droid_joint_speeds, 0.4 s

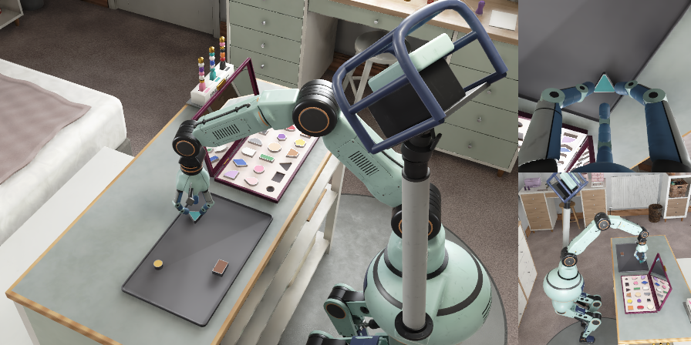R joints -13 30 82 -3 57 18, 537 121 54, 0 0 -100, 100 -6 0, 34, tips 0 -25 147, 22 13 146, -22 12 146. Torso joints 157. Base. Camera -97 1076 1272, 30 -66 -69, -90 -44 2

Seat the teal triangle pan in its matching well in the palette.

[0.00, 0.04, 0.03, 0.00, -0.07, 0.00, 0.76, 0.000, 0.000, 0.000, 0.000, 0.000, 0.000, 0.000, 0.000, 0.000, 0.000, 0.000, 0.000, 0.000]
